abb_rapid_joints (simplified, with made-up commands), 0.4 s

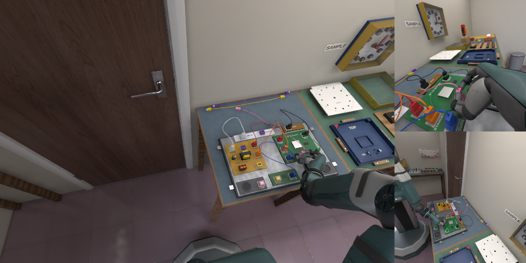R joints -47 50 115 -47 62, 455 473 30, 0 78 -63, 100 3 4, 3, tips 19 34 106, 19 58 108, 6 45 64. Torso joints 640. Base. Head 77 58. Camera -45 240 743, 11 51 -85, 98 -22 0
MoveAbsJ [-46.7,50.2,115.1,-46.7,62.3], v10, fine, tool0;
g_MoveTo 3.2;
Set_thumb [18.7,33.6,106.4];
Set_index [18.7,58.4,107.8];
Set_middle [6.3,45.2,63.5];
Set_torso [639.7];
Set_base [0.0,0.0,0.0];
Set_head [77.3,58.4];

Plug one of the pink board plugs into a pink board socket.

MoveAbsJ [-46.6,52.1,115.8,-53.3,62.7], v80, fine, tool0;
g_MoveTo 0.2;
Set_thumb [18.6,40.2,103.4];
Set_index [19.6,51.3,104.8];
Set_middle [6.2,45.3,63.5];
Set_head [77.2,58.4];
